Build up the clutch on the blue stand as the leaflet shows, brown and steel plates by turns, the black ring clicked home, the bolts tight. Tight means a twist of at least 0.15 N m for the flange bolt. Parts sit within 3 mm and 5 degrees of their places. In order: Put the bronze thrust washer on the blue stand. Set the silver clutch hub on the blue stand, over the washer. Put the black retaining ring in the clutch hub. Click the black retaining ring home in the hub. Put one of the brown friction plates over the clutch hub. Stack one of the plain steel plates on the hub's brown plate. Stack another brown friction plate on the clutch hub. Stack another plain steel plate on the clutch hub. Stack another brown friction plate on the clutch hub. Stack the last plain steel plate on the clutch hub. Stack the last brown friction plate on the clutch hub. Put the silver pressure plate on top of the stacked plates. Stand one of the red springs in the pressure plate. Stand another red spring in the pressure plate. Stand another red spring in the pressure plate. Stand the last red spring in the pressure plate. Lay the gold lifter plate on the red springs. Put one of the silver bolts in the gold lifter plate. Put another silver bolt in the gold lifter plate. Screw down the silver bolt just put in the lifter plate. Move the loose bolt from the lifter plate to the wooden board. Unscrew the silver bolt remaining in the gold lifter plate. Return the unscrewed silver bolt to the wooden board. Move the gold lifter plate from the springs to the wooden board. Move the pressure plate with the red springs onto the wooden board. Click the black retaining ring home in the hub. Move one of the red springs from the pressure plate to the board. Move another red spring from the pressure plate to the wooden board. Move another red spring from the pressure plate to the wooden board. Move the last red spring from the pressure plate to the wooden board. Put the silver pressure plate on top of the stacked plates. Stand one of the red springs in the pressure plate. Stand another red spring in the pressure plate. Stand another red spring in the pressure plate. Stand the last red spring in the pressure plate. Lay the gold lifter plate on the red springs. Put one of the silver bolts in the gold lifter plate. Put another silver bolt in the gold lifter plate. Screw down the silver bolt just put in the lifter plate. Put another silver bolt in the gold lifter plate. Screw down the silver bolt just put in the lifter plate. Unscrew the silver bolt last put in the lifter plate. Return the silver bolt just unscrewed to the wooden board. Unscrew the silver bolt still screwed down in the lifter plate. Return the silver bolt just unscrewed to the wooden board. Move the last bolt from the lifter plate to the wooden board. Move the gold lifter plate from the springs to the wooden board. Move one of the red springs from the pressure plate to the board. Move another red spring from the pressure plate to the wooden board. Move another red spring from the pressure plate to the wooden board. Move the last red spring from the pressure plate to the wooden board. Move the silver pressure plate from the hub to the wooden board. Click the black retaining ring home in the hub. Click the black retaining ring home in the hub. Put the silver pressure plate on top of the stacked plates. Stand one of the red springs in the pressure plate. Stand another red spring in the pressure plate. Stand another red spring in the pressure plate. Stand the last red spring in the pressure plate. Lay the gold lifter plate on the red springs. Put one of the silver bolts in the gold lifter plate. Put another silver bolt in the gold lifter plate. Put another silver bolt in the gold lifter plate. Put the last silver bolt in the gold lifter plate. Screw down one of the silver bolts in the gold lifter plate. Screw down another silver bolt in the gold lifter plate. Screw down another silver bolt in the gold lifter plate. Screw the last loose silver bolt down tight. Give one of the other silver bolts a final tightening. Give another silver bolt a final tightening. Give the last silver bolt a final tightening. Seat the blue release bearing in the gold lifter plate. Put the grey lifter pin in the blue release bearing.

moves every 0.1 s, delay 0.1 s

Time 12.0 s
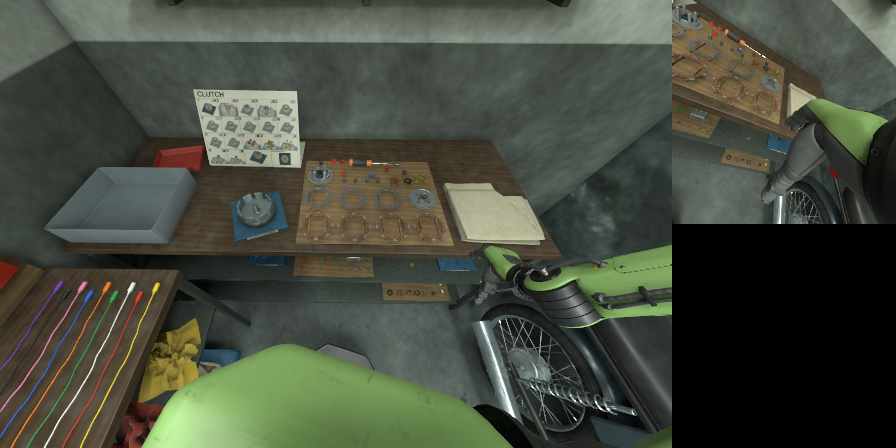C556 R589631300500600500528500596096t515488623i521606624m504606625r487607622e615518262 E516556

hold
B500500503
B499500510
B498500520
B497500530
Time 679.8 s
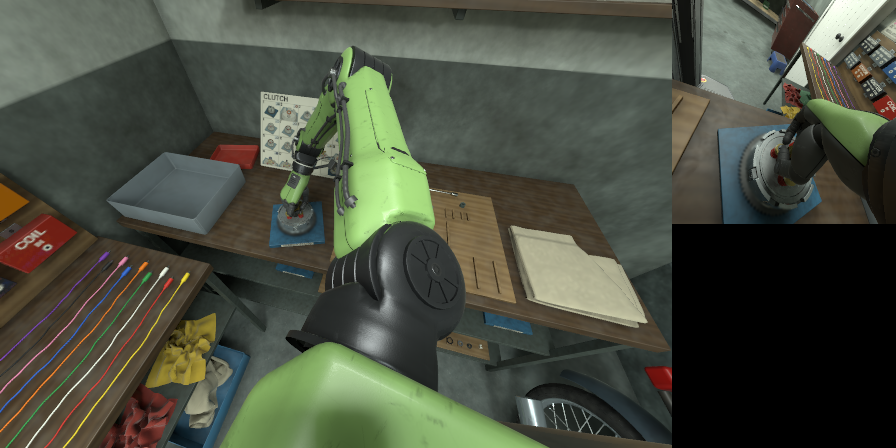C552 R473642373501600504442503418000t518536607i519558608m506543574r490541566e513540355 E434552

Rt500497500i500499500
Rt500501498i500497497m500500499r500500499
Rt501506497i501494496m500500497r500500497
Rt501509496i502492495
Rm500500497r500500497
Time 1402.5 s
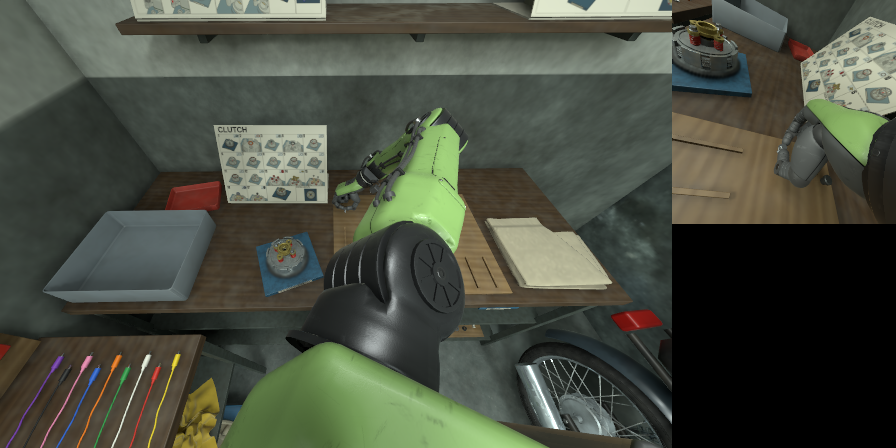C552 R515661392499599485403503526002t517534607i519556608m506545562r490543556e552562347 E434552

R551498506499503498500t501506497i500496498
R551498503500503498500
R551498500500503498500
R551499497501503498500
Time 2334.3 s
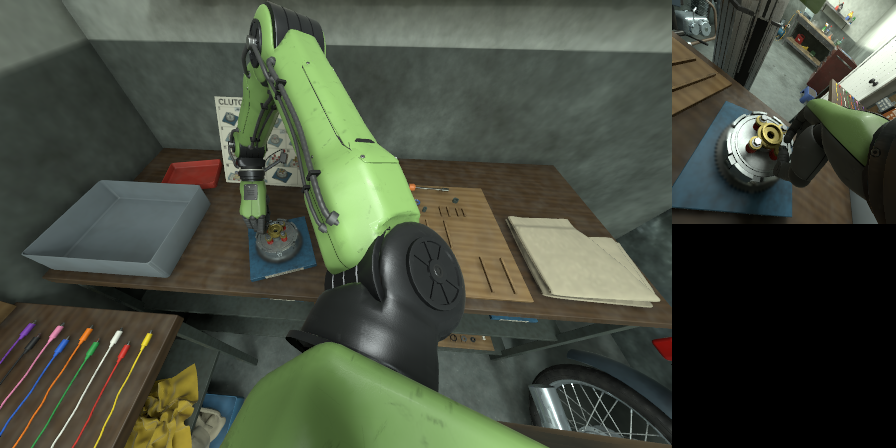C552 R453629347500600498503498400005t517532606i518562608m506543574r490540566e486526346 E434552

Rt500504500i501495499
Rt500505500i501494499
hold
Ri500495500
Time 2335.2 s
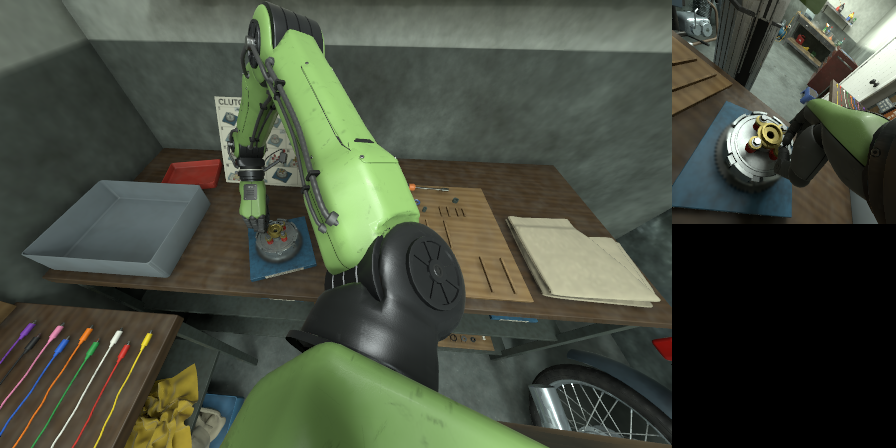C552 R453629347500600498503498400000t518535606i519556608m506543572r490540564e486526346 E434552

Rt500507497i501492496m500500497r500500497
Rm500500497
Rm500500497r500500497
R500500500500501500500m500500497
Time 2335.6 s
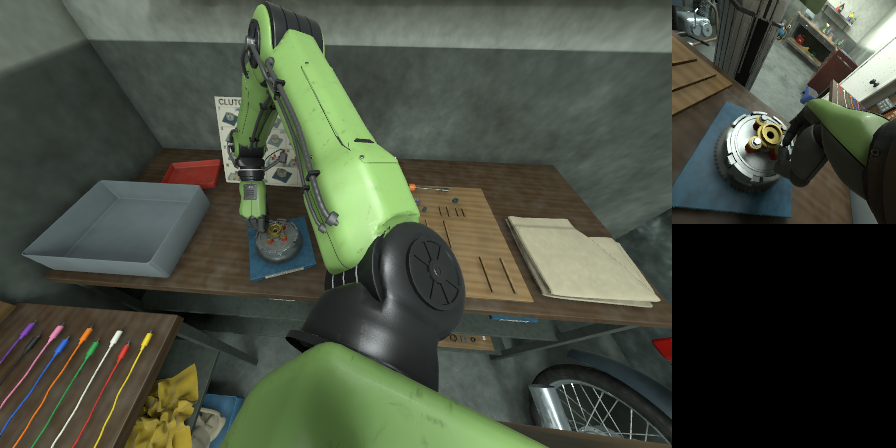C552 R453629347500600498503498400000t518535606i519556608m506543569r490540561e486526346 E434552

R500500500501507500500m500500497r500501497
R500500501502513500500
R500500501502516500500m500500497r500501498
R500500501502517500500
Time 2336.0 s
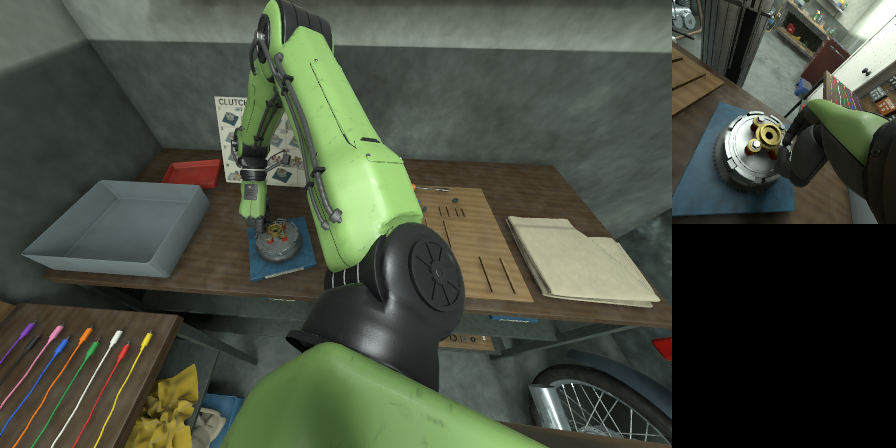C552 R453629347500600500490500401000t518535606i519556608m506543565r490541557e489525347 E434552

R500500501501517500500m500501498r500501499
R500500501500517500500
R500500501499517500500
R500500501498517500500
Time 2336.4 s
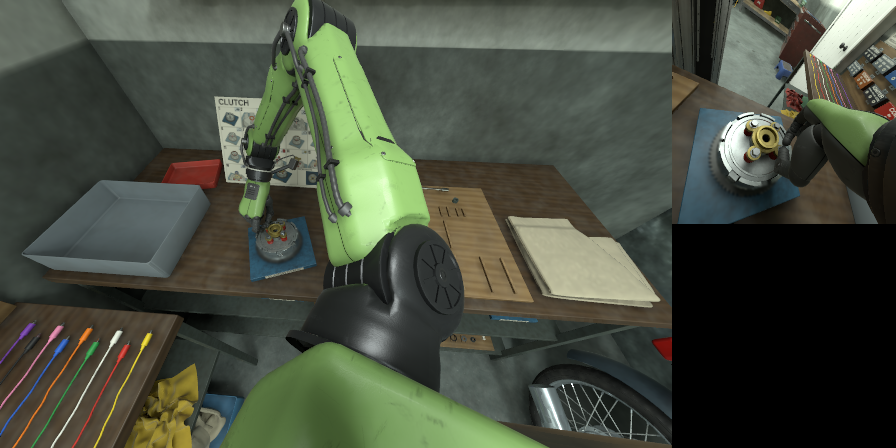C552 R453629347500600501465501406000t518535606i519556608m506544563r490542556e497525350 E434552

R500500501498517500500
R500500501497517500500
R500500501496517500500
R500500501496517500500
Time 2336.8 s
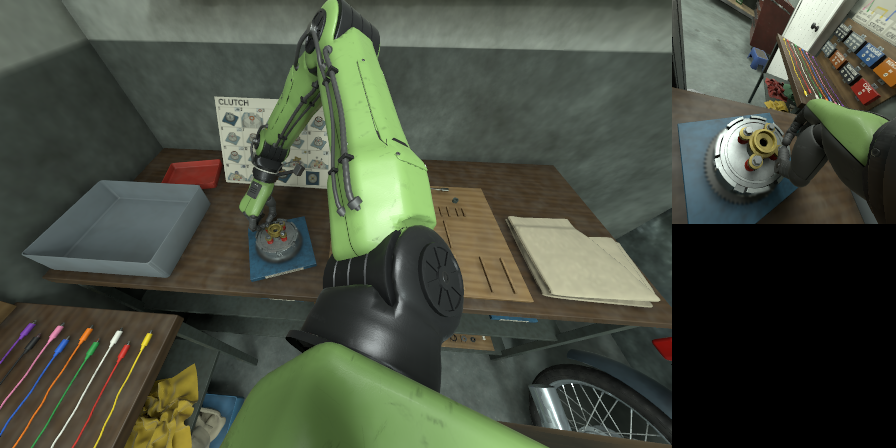C552 R453629348500600497442498419000t518535606i519556608m506544563r490542556e505526352 E434552

R500500501495517499500
R501500501495516499500
R501500501494516498500
R500500501494515498500t500505497i501494496m500501500
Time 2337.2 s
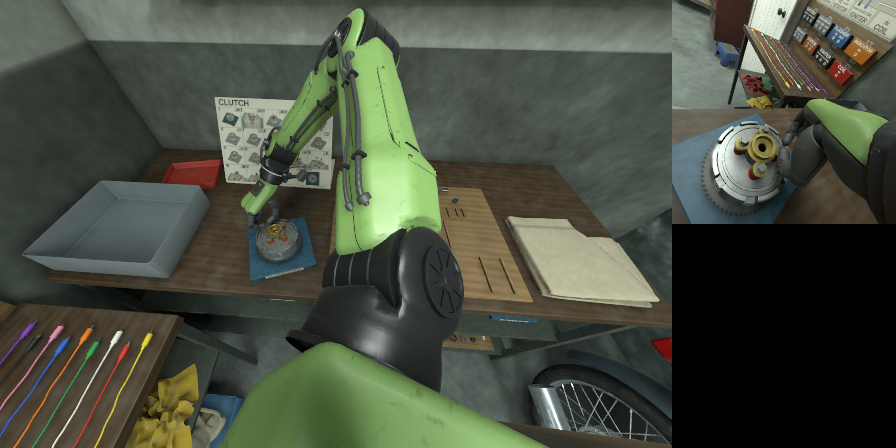C552 R453629348500599490424493436000t518535606i518556608m506544563r490542556e513530353 E434552

R500501501496510499500t500502499i500498499m500501500
Rt500499500i500501500m500499500
Rt500497500i500502500m500499500
Rt500496500i499504500
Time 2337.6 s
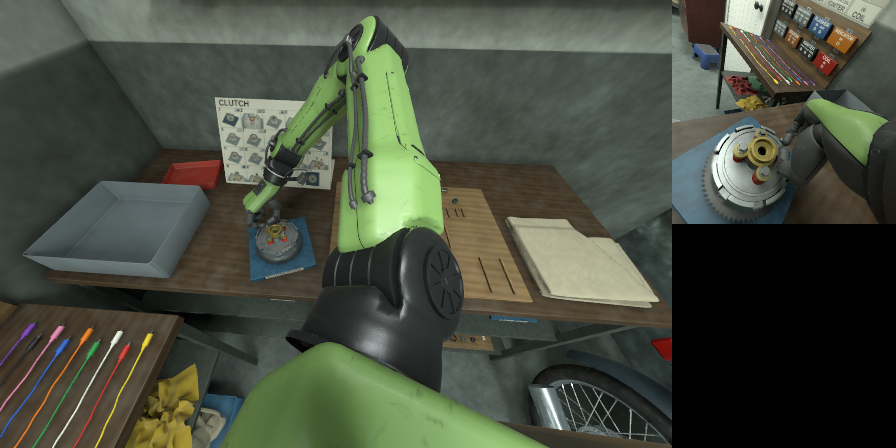C552 R453629348500599485416492446000t518535606i518557608m506544563r490542556e517532354 E434552

Rt500498500i499505500m500500502r500499501
Rm500500506r500499505
Rt500500501m500500507
Rm500500506r500499506
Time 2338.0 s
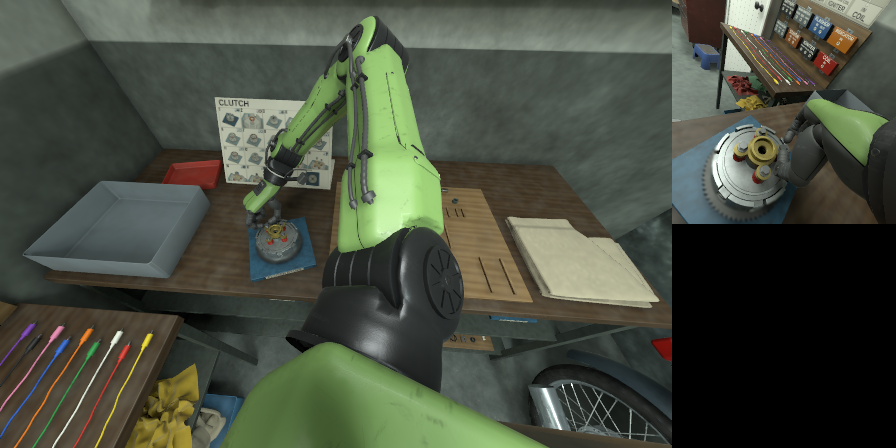C552 R453630348500599485416492446005t518533606i518562608m506544567r490541559e517532354 E434552

Rm500500502r500499505
Rm500500502r500499504
Rm500500502
Rr500500501
R499499500500499500500m500500502
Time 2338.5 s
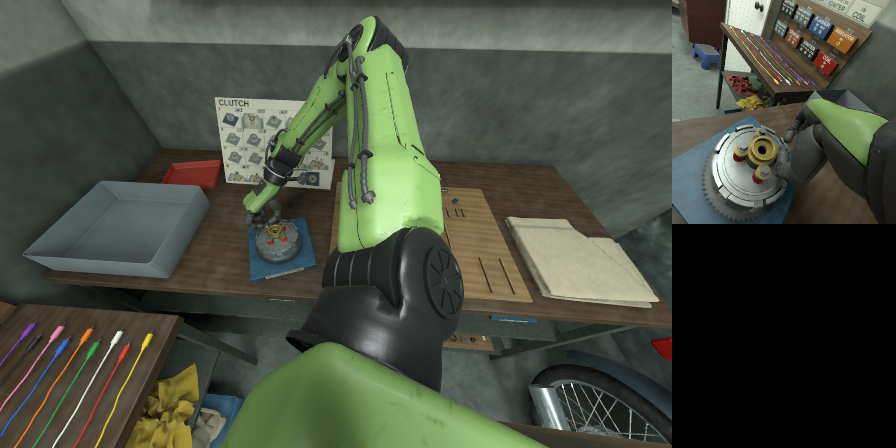C552 R453630348500599485416492446005t518532607i518562608m506543571r490540565e517532354 E434552

R499499499502493501500m500500502
R500500499505486502500
R500500499506484501500
R499499499506483501500
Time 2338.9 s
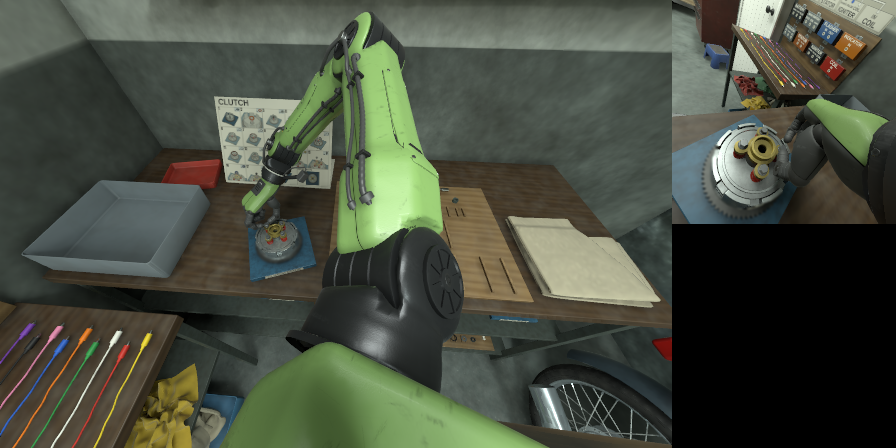C552 R453629348500599488423492437005t518532607i518562608m506543574r490540566e515530353 E434552

R500500498506483501500
R500500498505483501500
R500500499504483500500
R500500499503483500500
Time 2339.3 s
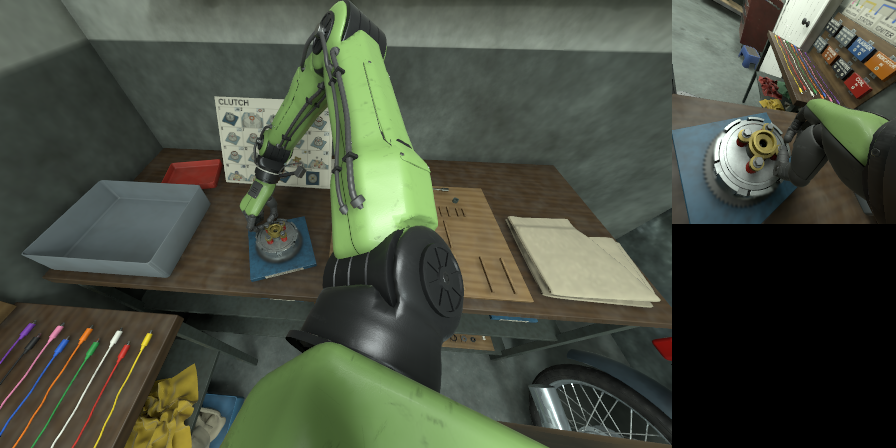C552 R453629348500600497441497419005t518532607i518562608m506543574r490540566e507527352 E434552

R500500499503483500500
R500499499502484500500
R500499499501483500500
R500500500501483500500
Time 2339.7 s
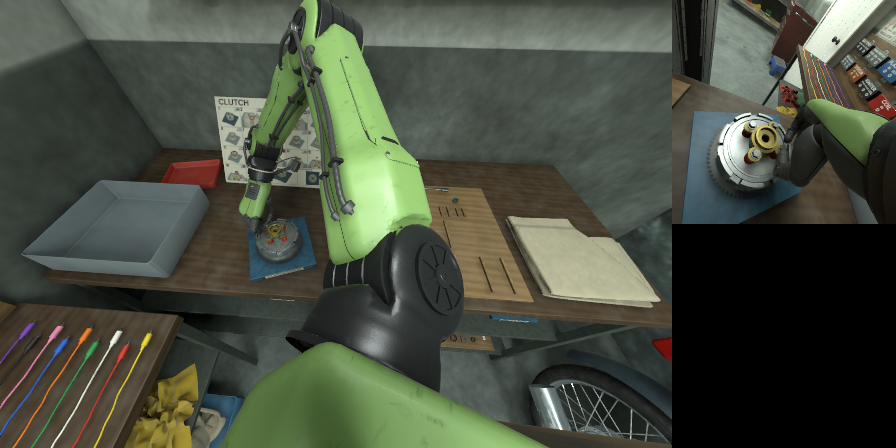C552 R453629347500600501464501407005t518532607i518562608m506543574r490540566e498525350 E434552

R501500499500483499500
R500500499499483499500
R500500499498483500500
R500500499497485500500
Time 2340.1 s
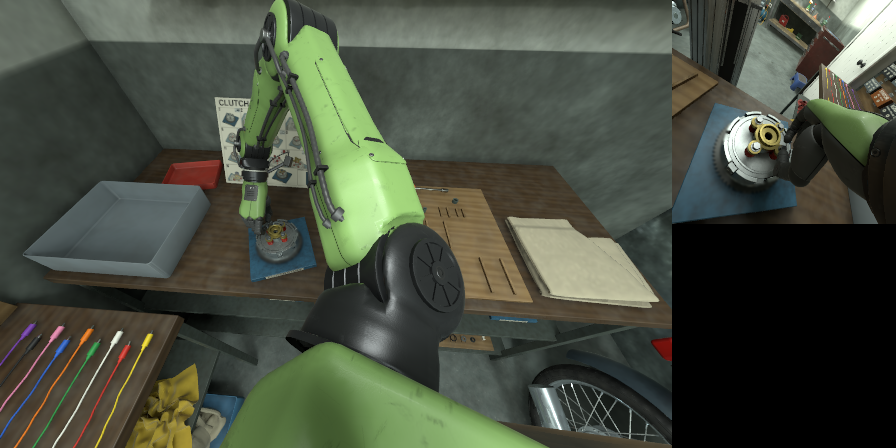C552 R453629347500600501489501401005t518532607i518562608m506543574r490540566e489526347 E434552

R500500500498491500500
hold
hold
R500500500500500500500t500504500i501495500
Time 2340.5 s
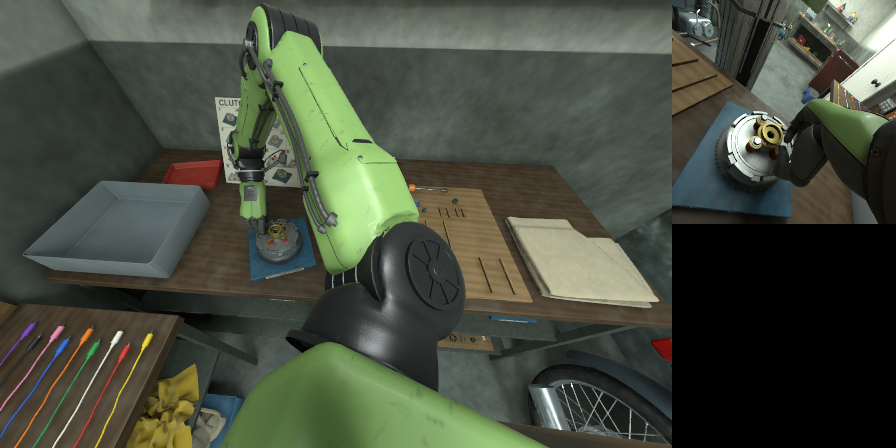C552 R453629347500600498504498400005t518532607i518562608m506543574r490540566e485527346 E434552

Rt500505500i501494500
hold
Ri501494500
Rt500497499i500499499
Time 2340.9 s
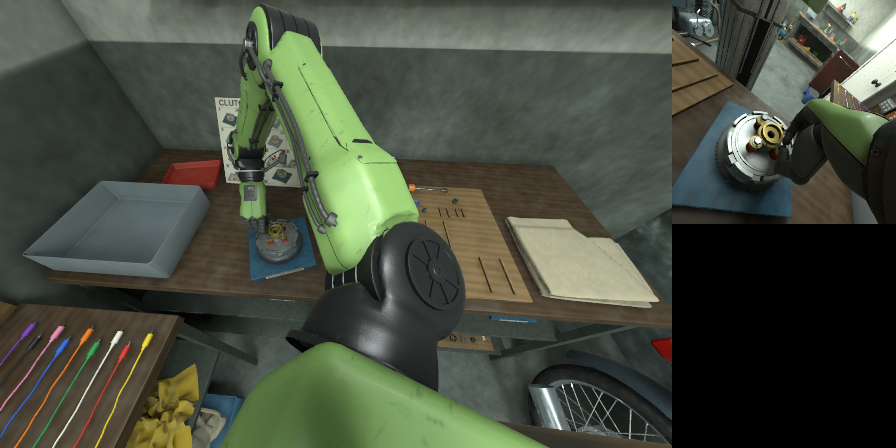C552 R453630347500600498504498400000t518536607i519557608m506543574r490540566e485527346 E434552

Rt500500498i500496497
Rt501504497i501494496m500500497r500500497
Rt501506497i502493496
Rm500500497r500500497
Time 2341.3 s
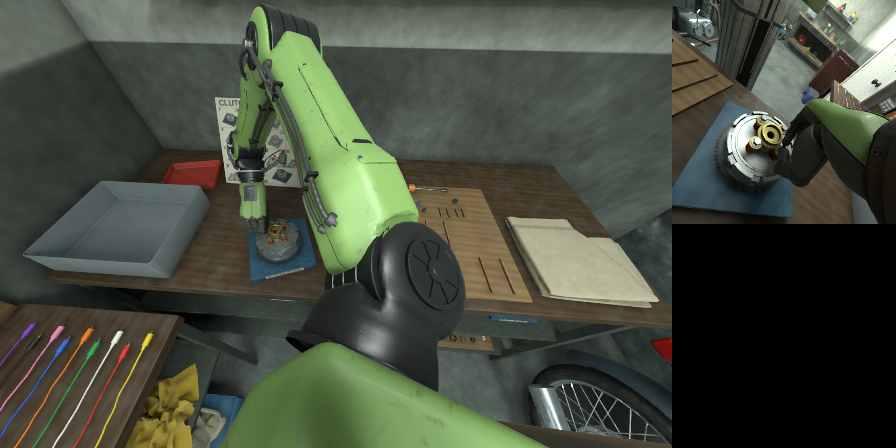C552 R453630347500600498504498400000t518535606i519556608m506543573r490540565e485527346 E434552

Rt500507497i501491496m500500497r500500497
R500500500500501500500m500500497
R500500500501507500500m500500497r500500497
R500500501502513500500t501508496m500500497r500500497
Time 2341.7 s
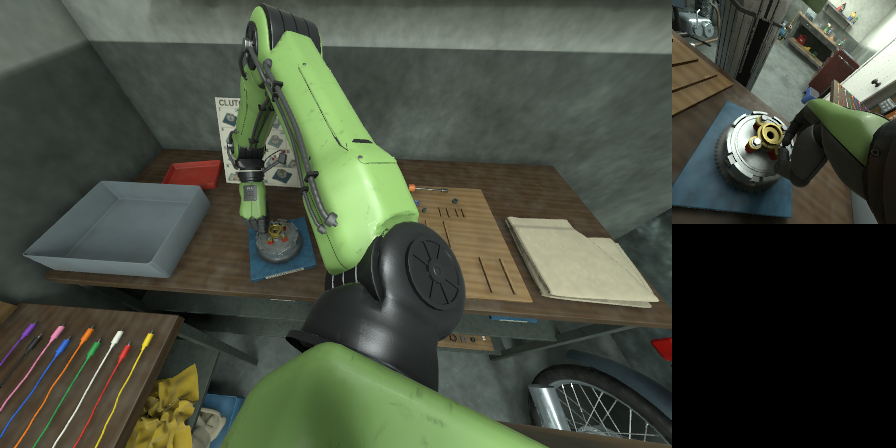C552 R453629347500600499503499400000t518535606i519555608m507544569r490540561e485527346 E434552

R500500501502515500500
R500500501501516500500i502492495m500500497r500501498
R499501501501516500500
R499501501500516501500
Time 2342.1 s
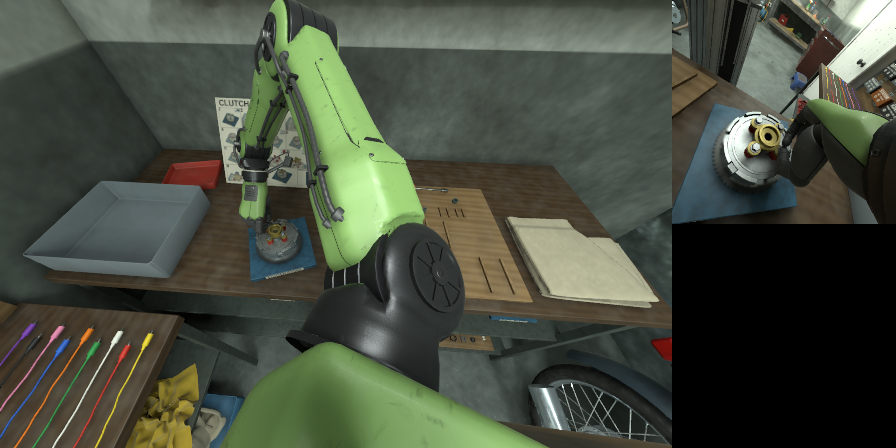C552 R453629347500600501482501402000t518535607i519555609m507544566r490541558e492525348 E434552

R500500501499516501500m500501498r500501499
R501500501499516500500
R501500501498516500500
R500500501498516500500r499501499
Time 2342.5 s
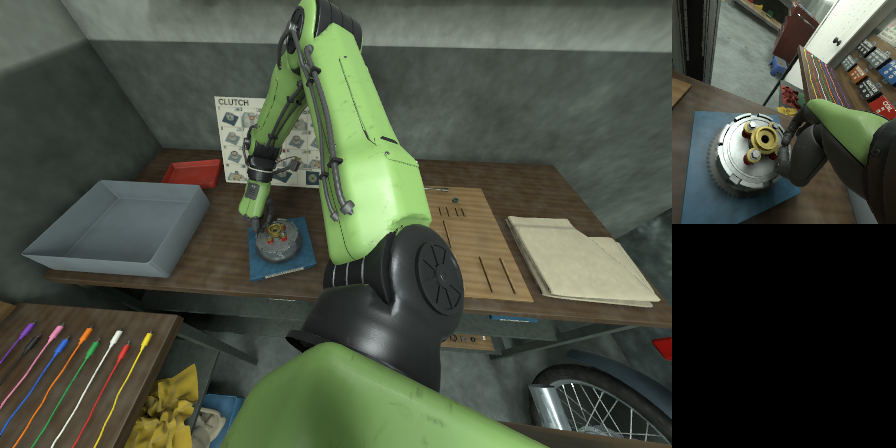C552 R453629347500600501459501409000t518535607i520555608m507544563r490542557e500525350 E434552

R500501501497516500500
R500500501497516500500
R500500501496515500500
R501500501495515499500
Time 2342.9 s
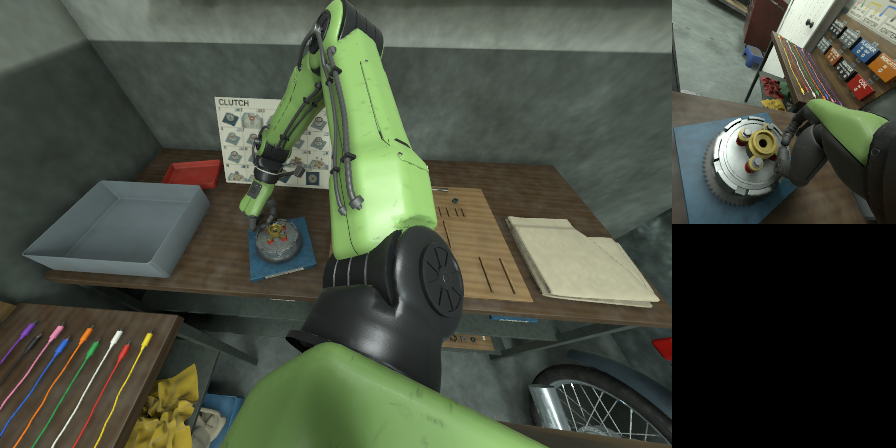C552 R453629347500600496438497421000t518535606i520555608m507545563r489543556e508527352 E434552

R501500501495516499500
R500501501495515499500t500506497i500494496
R500501501496509499500t500502499i500498499
Rt500499500i500501500
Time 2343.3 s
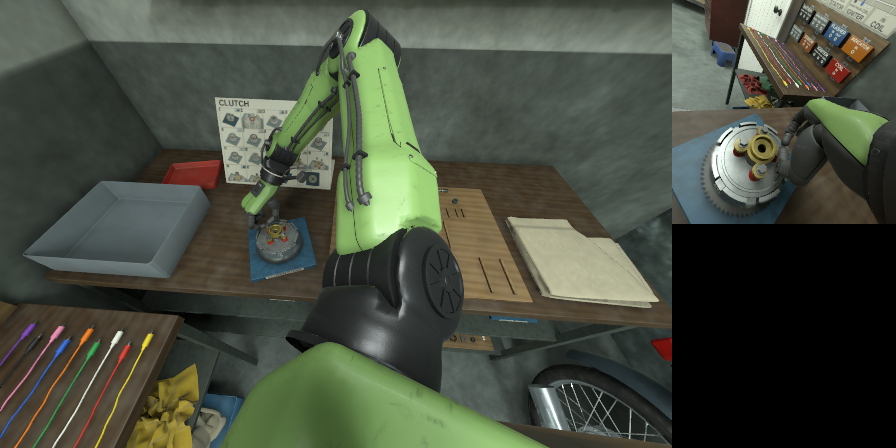C552 R453629348500599489422493438000t518535606i519555609m507545563r489543556e515530353 E434552

Rt500497500i500502500
R500500500t500496501i500504500
Rt500497500
Rt500499500i500504500m500499505r500498504
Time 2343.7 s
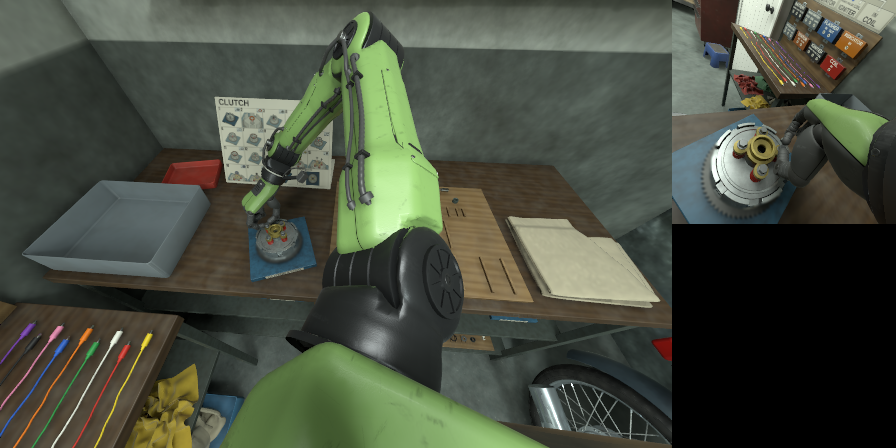C552 R453629348500599488420493440003t518533606i519558608m507545563r489543556e516530353 E434552

Ri499503500m500500506r501497506
Ri499502499m500500506r501498508
Rm500500506
Rm500499505r500500504
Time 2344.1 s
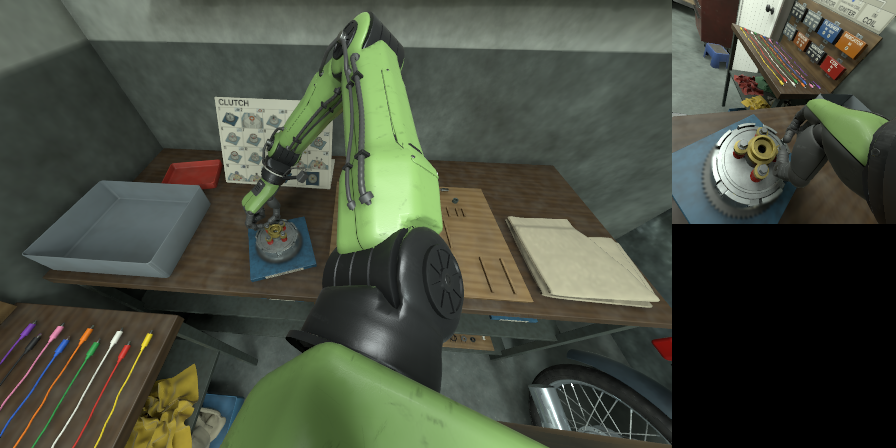C552 R453629348500599488420493440006t518532606i518562608m507544569r490540562e515530353 E434552

hold
Rm500500502
R500500500501499501500r500500501
R500500499503493501500
